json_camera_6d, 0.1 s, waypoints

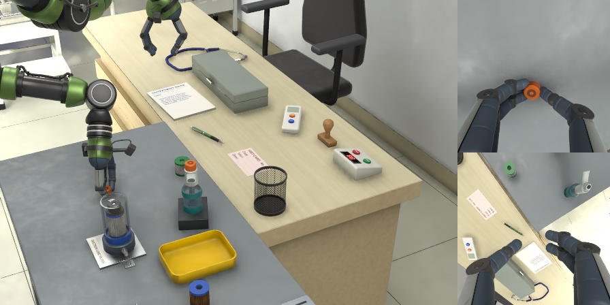R -173 -274 1766, -5 85 53, -100 -6 0, 37, tips 0 -28 145, 12 27 147, -12 27 146. L -307 92 1664, 1 85 53, -3 53 -85, 14, tips 0 15 143, 12 -15 146, -12 -16 146. Camera 976, -1 -85 -53
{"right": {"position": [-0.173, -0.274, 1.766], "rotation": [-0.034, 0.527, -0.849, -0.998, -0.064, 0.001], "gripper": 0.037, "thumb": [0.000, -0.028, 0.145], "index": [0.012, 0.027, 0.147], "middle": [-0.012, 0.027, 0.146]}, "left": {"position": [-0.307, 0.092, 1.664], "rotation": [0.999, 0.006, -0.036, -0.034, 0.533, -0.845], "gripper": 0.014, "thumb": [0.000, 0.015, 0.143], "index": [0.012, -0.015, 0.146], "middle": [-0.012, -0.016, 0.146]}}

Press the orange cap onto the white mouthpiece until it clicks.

{"right": {"position": [-0.173, -0.274, 1.765], "rotation": [-0.034, 0.527, -0.849, -0.998, -0.064, 0.001], "gripper": 0.038, "thumb": [0.000, -0.028, 0.145], "index": [0.012, 0.026, 0.147], "middle": [-0.012, 0.026, 0.146]}, "left": {"position": [-0.307, 0.090, 1.663], "rotation": [0.999, 0.005, -0.037, -0.034, 0.527, -0.849], "gripper": 0.000, "thumb": [0.000, -0.015, 0.126], "index": [0.012, 0.012, 0.132], "middle": [-0.012, 0.012, 0.132]}}
